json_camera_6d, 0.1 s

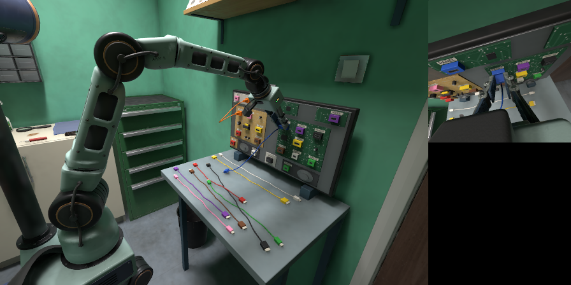R 262 -77 769, 56 50 66, 60 31 -74, 22. Base. Camera 488, 2 -93 -37
{"arm": {"position": [0.262, -0.077, 0.769], "rotation": [0.571, -0.811, 0.126, 0.598, 0.305, -0.741], "gripper": 0.022}, "base": [0.000, 0.000, 0.000]}

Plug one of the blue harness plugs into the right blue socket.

{"arm": {"position": [0.261, -0.076, 0.769], "rotation": [0.571, -0.811, 0.128, 0.598, 0.305, -0.742], "gripper": 0.034}, "base": [0.000, 0.000, 0.000]}
